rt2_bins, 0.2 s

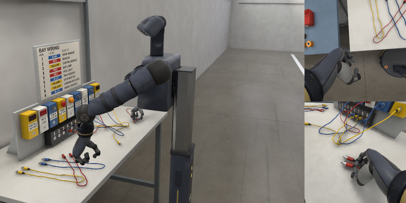R 334 -465 4, -23 41 -88, 88 48 0, 0, tips 18 37 106, 19 54 107, 7 45 63, -10 41 57, -21 40 52. L 147 544 209, -42 -35 -84, -77 -36 53, 11, tips 17 -29 107, 18 -65 107, 7 -44 74, -10 -41 66, -21 -39 59. Base. Camera -420 1534 803, 29 -91 -29, -95 -31 2

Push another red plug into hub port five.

0 119 122 127 128 128 128 254 127 126 129 127 131 129 128 128 129 128 129 128 127 129 127 128 128 128 128 128 128 227 128 128 128 128 128 128 128 128 128 128 128 128 128 128 128 128 128 128
